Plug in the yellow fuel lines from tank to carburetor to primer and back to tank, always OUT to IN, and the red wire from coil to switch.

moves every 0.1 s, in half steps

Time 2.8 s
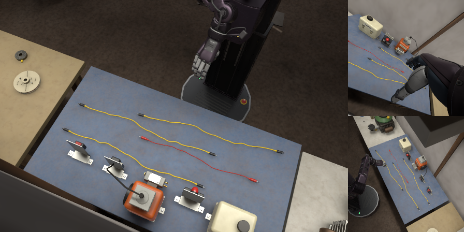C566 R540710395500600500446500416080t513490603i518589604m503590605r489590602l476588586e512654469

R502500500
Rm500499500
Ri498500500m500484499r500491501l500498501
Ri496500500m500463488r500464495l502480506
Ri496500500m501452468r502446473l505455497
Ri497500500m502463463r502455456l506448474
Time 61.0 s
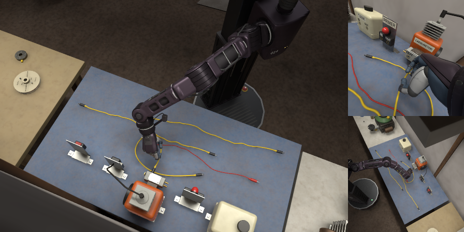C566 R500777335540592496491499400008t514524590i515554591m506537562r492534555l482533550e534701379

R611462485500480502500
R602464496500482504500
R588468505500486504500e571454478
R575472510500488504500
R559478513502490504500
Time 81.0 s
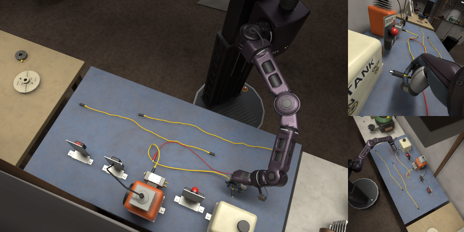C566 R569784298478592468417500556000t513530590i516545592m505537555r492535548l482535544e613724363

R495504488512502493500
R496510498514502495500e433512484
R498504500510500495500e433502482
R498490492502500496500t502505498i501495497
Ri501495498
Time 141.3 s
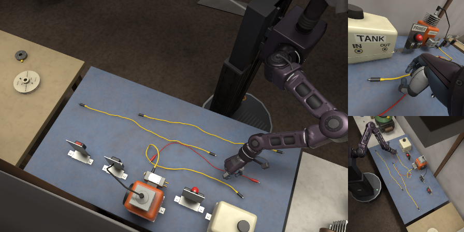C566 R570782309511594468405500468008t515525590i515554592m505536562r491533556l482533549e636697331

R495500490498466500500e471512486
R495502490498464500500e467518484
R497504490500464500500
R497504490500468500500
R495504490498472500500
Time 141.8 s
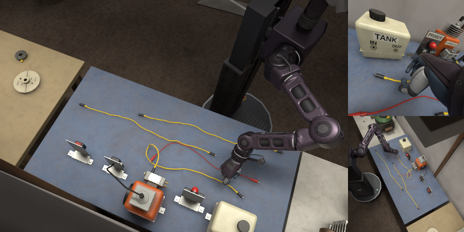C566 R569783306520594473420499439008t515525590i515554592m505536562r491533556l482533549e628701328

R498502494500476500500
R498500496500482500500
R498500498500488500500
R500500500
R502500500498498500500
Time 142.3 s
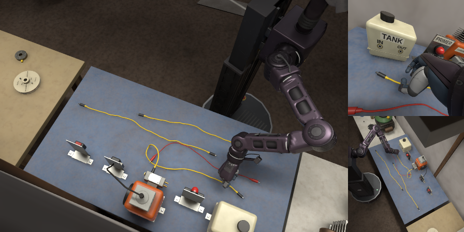C566 R569783305524594476430500428008t515525590i515554592m505536562r491533556l482533549e625703326

hold
R500498502500500500500
hold
hold
R510512491496500496500
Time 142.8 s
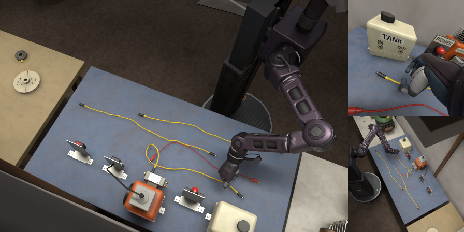C566 R569783305524594476431499428008t515525590i515554592m505536562r491533556l482533549e625703326

R521526481491502490500
R529538474489502489500
R530544472489502487500e488526495
R523546479491500490500e482526493
R515540487494500494500e488530495
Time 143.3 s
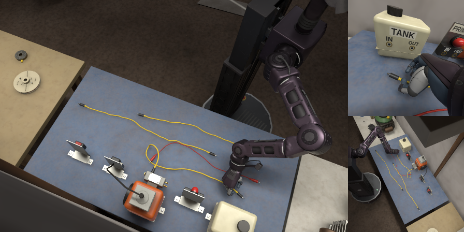C566 R575793298532589468430500429008t515525590i515554592m505536562r491533556l482533550e622709325

R508532496
R506524500
hold
hold
R500500502t500504500i501495500
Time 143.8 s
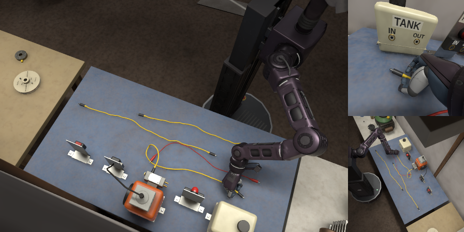C566 R576799297533588467430500429008t515525590i515554592m505536562r491533556l482533550e622714325

hold
hold
Ri500495500
Rt499502500i500495500
Rt499502500i500495500
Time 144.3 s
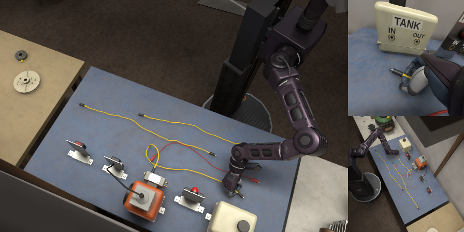C566 R576799297533588467430500429001t515529590i515547592m505536562r491533556l482533550e622714325

Rt500498500i501495500
Rt500502499i501498499
Rt500506498i501495497m500500498r500501498l501500499
Rt500510496i501492495m500500497r500500497l501500498
Rt500508497i501493496
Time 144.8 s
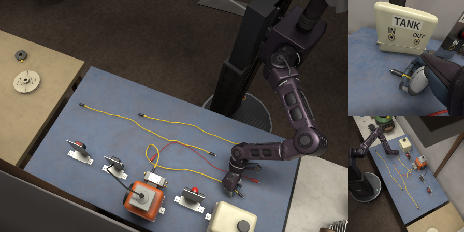C566 R576799297533588467430500429000t515529590i516545592m506537560r491534554l482533549e622714325

Rt500505498i500496498m500500497r500500498l500500498
Rt500504498m500500497r500500498l500500498
Rr500500498
Rm500500498r500500498l500500498
R500496500m500501498r500501498l500501498
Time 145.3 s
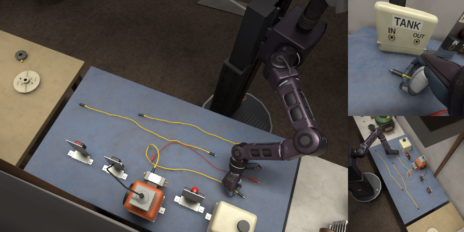C566 R576799297533588467430500429000t515529590i516545592m506537557r492533551l482533546e622714325

R500482500
R502462502
R502434502
R500416502500502500500e513428513
R498414504500510500500e513422517
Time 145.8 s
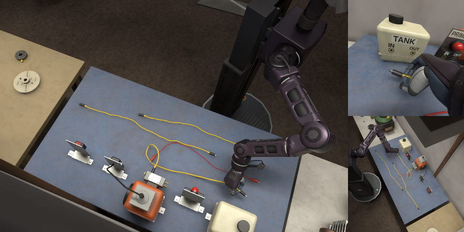C566 R576786297533588467429500429000t515529590i516545592m506538555r492534550l482534544e625703326

R498428504500520500500t500505498i501495497r500501499e523432523
R498458504500530500500t500506498m500500499e529458520
R496488504502536502500t501507497i502494496m500500498r500501498l500501499e529484514
R496502502502536502500t501506497i501494497
R496506502502536502500t500504498i500496498l500500499
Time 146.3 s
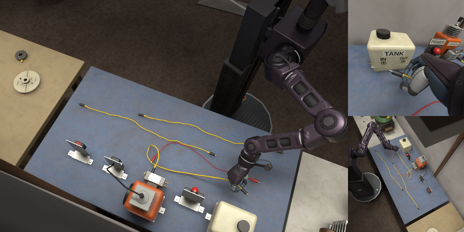C566 R575777297523589460413500451000t514530590i517544592m506538553r492535548l482535544e632693331

R494504504502538502500m500500501l500499500
R496504504502536502500t501504498r500500501
R494504502502536502500l501500501
R494506502502538500500
R494506500502538500500
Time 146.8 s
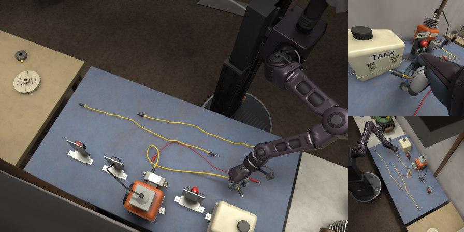C566 R573778298507590457401500483000t514529591i516545592m506538554r492535549l482535544e638693333

R494506500504536500500
R494508500504536500500
R492508498502536500500
R494508498502536502500
R494508500502534500500
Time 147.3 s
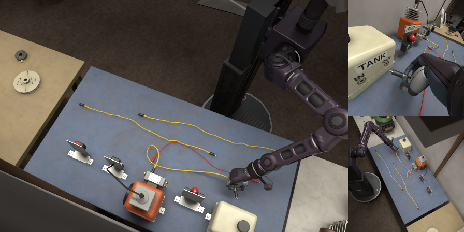C566 R570781297493591459402500517000t514529591i516545592m506538554r492535549l482535544e639695333

R496506500502530500500
R494504500502526500500
R496502500502520500500
R498502502500514500500
hold
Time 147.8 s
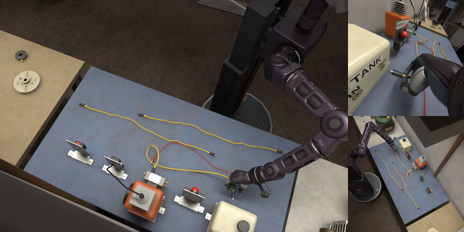C566 R569782297485592463408500538000t514529591i516545592m506538554r492535549l482535544e638697332

R500498502500502500500
hold
hold
R498504498504506500500
R496506496506514498500
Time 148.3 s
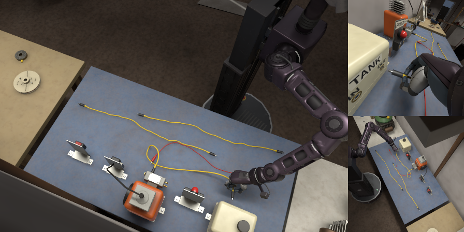C566 R568783296484592464409500541000t514529591i516545592m506538554r492535549l482535544e638697332

R496508494506518498500
R496508492506518498500
R493508490506514498500
R491506486504508498500
R493502488
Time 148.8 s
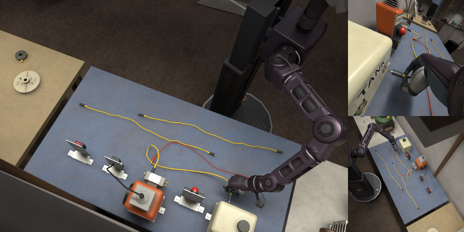C566 R567785294482594472415499553000t514529591i516545592m506538554r492535549l482535544e632700329

R498500492
R498498494
R498498494
R496498494
R498498494
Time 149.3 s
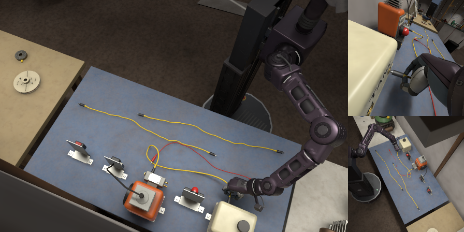C566 R566785292482594472415499553000t513529590i516545592m506538554r492535549l482535544e631701328

Rt502505498i501495497
Rt502506498i501494497r500500499
Rt502507497i501493496m500500499l500500499
Rt502508497
Rt503509496i502491495r500501499
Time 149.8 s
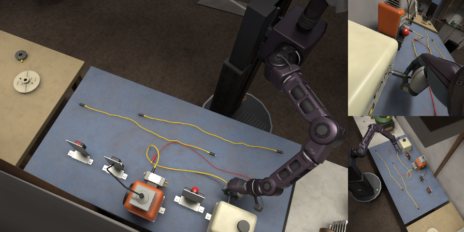C566 R565785291482594472415499553000t513530590i516545592m506538554r492535548l482535543e630701328

R502498504m500500499
R505498510
R505500512
R503502510t502507497i501494497
R500502508t502504498i501496498
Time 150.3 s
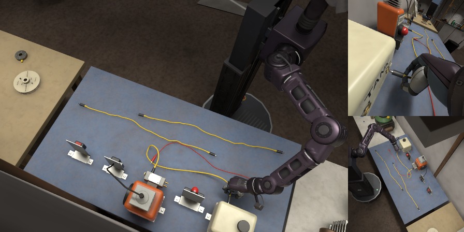C566 R566786293482594472415499553000t513530591i516544592m506538553r492536548l482535543e631701329

R498502504m500500501r500499500
R498500500t502505498m500500502r500499501l500500501
R498498498
R498498496
R498498494
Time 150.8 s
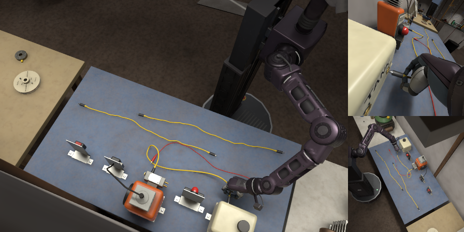C566 R565786292482594472415499553000t513529591i516544592m506538555r492535549l482535544e631701328

R498498494
R498498496
Ri501495497
R500500496t502506497i501494497
Rt503507496i501493496m500500499r499501499l500500499
